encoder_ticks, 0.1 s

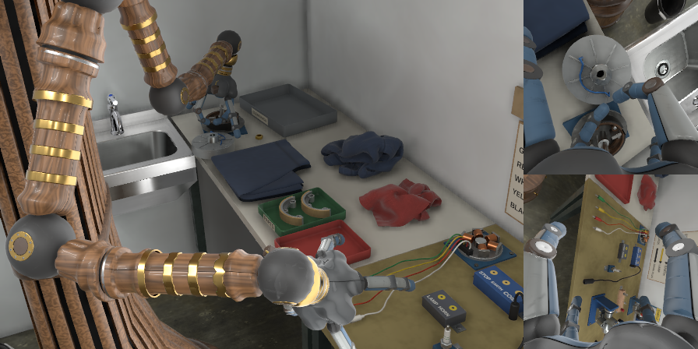R joints -49 -34 79 106 78 -82 -12, 461 -478 205, 48 55 -68, 88 -31 37, 195, tips 0 -110 179, 109 0 179, 0 109 179, -109 0 179. L joints 25 9 36 91 -18 -113 -35, 282 631 75, -30 -12 -94, -81 -48 33, 17, tips 0 18 163, 146 0 158, -1 -18 163, -145 0 158. Torso joints 581. Base. Camera 219 -1336 962, 10 87 -49, 99 -14 -5
1495,1665,2943,3254,2933,1117,1907,195,0,-110,179,109,0,179,0,109,179,-109,0,179,2327,2149,2460,3087,1841,761,1655,17,0,18,163,146,0,158,-1,-18,163,-145,0,158,581,0,0,2048

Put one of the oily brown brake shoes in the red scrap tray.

1495,1665,2943,3255,2933,1117,1907,195,0,-110,179,109,0,179,0,109,179,-109,0,179,2342,2156,2476,3138,1875,745,1644,17,0,18,163,146,0,158,-1,-18,163,-146,0,157,581,0,0,2048
